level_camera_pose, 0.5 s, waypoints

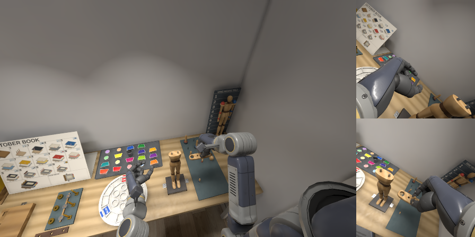R 100 525 337, -16 99 -4, -24 0 97, 0, tips 15 37 124, 16 55 126, 7 45 63, -10 42 56, -22 41 51. L -134 557 294, 44 34 83, 88 0 -47, 17, tips 15 -24 124, 15 -69 126, 6 -43 75, -10 -40 66, -22 -39 60. Base. Camera 1634, 0 69 73, 100 0 0
R525631334484599496476500597000t500500500i500500500m500500500r500500500l500500500 L467639324544534583588500453017t500500500i500500500m500500500r500500500l500500500 B500500500

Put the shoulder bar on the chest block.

R511615333483599497478499598000t501511496i502488496l501500500 L466639324544534583588500453017
